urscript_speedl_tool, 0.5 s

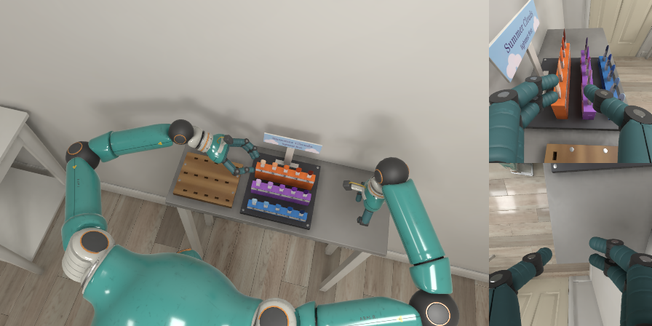R 352 1018 388, 0 100 1, 24 -1 97, 44, tips 0 -31 145, 12 30 146, -12 31 147. L 44 1050 551, 87 46 -16, -22 9 -97, 30, tips 0 25 145, 12 -22 146, -12 -23 147. Base. Camera 1198, 2 89 46, 100 -2 0

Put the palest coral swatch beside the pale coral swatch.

speedl(in_tool([0.000, 0.000, 0.000, 0.00, 0.00, 0.00]), a=5) # right
rq_move(165) # right
set_thumb([0.000, 0.000, 0.000]) # right
set_index([0.000, 0.000, 0.000]) # right
set_middle([0.000, 0.000, 0.000]) # right
speedl(in_tool([0.008, 0.098, -0.124, 0.29, -0.03, -0.31]), a=5) # left
rq_move(164) # left
set_thumb([0.000, 0.000, 0.000]) # left
set_index([0.000, 0.000, 0.000]) # left
set_middle([0.000, 0.000, 0.000]) # left
set_base([0.000, 0.000, 0.000])
